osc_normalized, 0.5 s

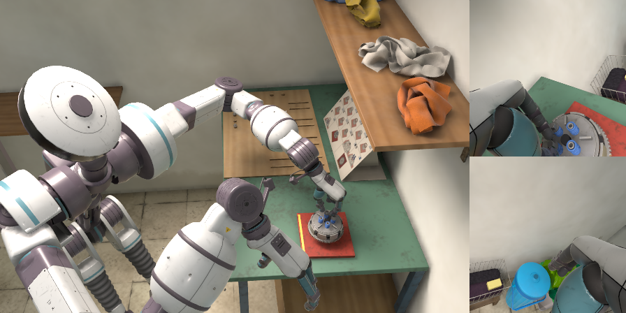R 686 100 458, 0 1 -100, 100 0 0, 119, tips 21 -14 152, 30 130 154, 6 130 155. L 531 585 127, 0 0 -100, -96 -30 0, 5, tips 22 -39 153, 25 -75 155, 9 -55 81. Base. Camera 959 -336 1351, -50 52 -69, 75 66 -4

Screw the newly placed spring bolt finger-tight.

[0.000, 0.000, 0.000, 0.000, 0.000, 0.000, -1.00, 0.000, 0.000, 0.000, 0.000, 0.000, 0.000, 0.000, 0.000, 0.000, 0.003, 0.000, 0.056, 0.000, 0.000, 0.000, 0.86, 0.001, 0.022, 0.005, -0.007, -0.023, -0.001, -0.006, 0.000, 0.051, 0.000, 0.000, 0.000]
